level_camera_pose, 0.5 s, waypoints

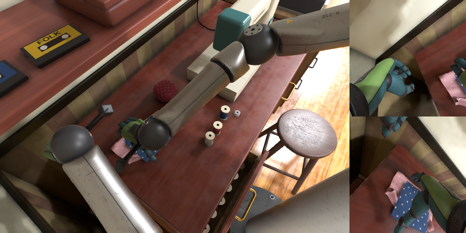R -136 632 303, 5 100 5, -75 1 66, 96, tips 14 -34 110, 21 123 114, 4 123 115, -12 122 112, -30 123 86. L -275 541 235, 0 100 0, 85 0 -52, 27, tips 15 -26 124, 21 -68 125, 4 -68 126, -12 -67 122, -27 -70 109. Camera 648, -1 83 55, 100 2 0
R466658326505600505425501566096t500500500i500500500m500500500r500500500l500500500 L431635309500600500585500448027t500500500i500500500m500500500r500500500l500500500

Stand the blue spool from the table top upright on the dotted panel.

R468642324t501505504i500498500m500499500l501498503 Lm500500499
